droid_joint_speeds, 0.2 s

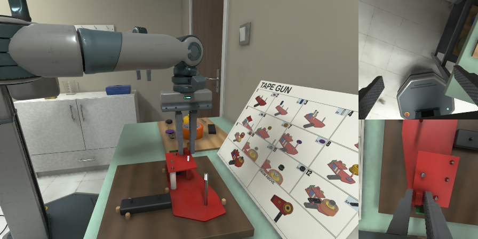R joints 116 103 -116 97 -95 90 113, 353 -725 97, 0 0 -100, -89 46 1, 21. L joints 97 14 -85 92 -83 96 -101, 590 -12 240, 0 0 -100, 0 -100 0, 128. Torso joints 686. Base. Camera 57 -1098 334, 57 77 -30, 80 -60 -3

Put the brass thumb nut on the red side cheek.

[0.03, 0.00, 0.24, 0.06, -0.01, 0.25, -0.05, 0.84, 0.00, 0.00, 0.00, 0.00, 0.00, 0.00, 0.00, 0.00, 0.000, 0.000, 0.000, 0.00]
